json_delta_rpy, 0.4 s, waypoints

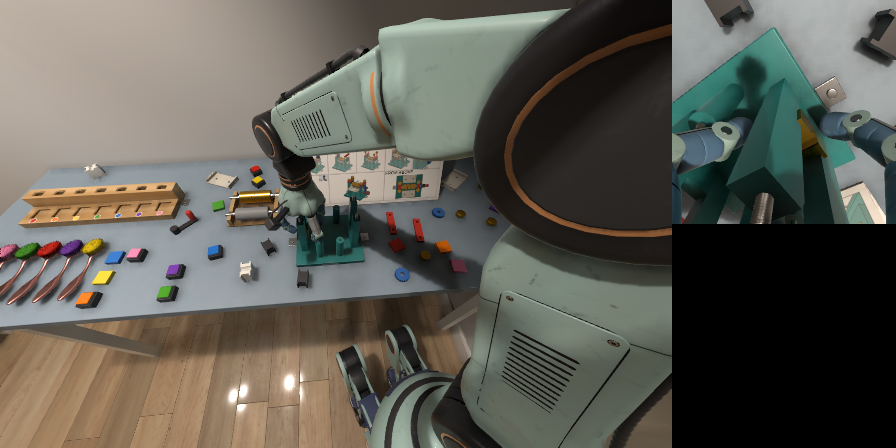R 404 139 62, -4 -5 -100, 98 19 -5, 53, tips 0 -32 145, 33 19 147, -34 8 145. Base. Camera 76 186 507, 57 -20 -80, -34 -94 0

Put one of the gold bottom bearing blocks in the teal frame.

{"arm": {"position": {"x": 0.0, "y": -2.3, "z": 6.8}, "rotation": {"roll": 0.5, "pitch": 0.0, "yaw": 0.8}, "grip": 0.73, "thumb": {"thumb_x": 0.0, "thumb_y": -34.9, "thumb_z": 0.4}, "index": {"index_x": 8.0, "index_y": 5.0, "index_z": 0.0}, "middle": {"middle_x": -24.5, "middle_y": 35.4, "middle_z": -1.5}}, "base": {"forward": -0.4, "left": 0.1, "turn_left": 0.0}}
